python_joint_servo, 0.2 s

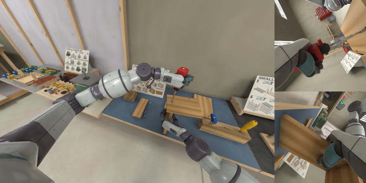R joints 44 45 -52 119 -29 -9 -19, 667 -19 931, 98 20 1, -20 98 -1, 11, tips 19 40 153, 27 71 154, 5 72 154. L joints 79 41 -53 110 -59 30 48, 718 -72 1195, 72 -69 -6, 69 72 -9, 0, tips 13 -54 142, 28 -39 132, 7 -43 97. Torso joints 474. Base. Head 22 38. Camera 199 32 1448, 73 29 -62, 37 -93 0
right.servo_j([0.776, 0.791, -0.913, 2.083, -0.499, -0.151, -0.331])
right.gripper.move(0.011)
right.move_thumb(0.019, 0.040, 0.153)
right.move_index(0.027, 0.071, 0.154)
right.move_middle(0.005, 0.072, 0.154)
left.servo_j([1.383, 0.710, -0.922, 1.928, -1.021, 0.525, 0.840])
left.gripper.move(0.000)
left.move_thumb(0.013, -0.054, 0.142)
left.move_index(0.028, -0.039, 0.132)
left.move_middle(0.007, -0.043, 0.097)
torso.move(0.474)
base.move(0.000, 0.000, 0.000)
head.move(0.378, 0.666)

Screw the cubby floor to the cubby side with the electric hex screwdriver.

right.servo_j([0.774, 0.790, -0.911, 2.081, -0.498, -0.141, -0.328])
right.gripper.move(0.000)
right.move_thumb(0.030, 0.079, 0.136)
right.move_index(0.029, 0.043, 0.141)
right.move_middle(0.006, 0.059, 0.149)
left.servo_j([1.353, 0.697, -0.896, 1.916, -0.992, 0.553, 0.791])
left.move_thumb(0.018, -0.076, 0.132)
left.move_index(0.027, -0.035, 0.128)
left.move_middle(0.009, -0.039, 0.093)
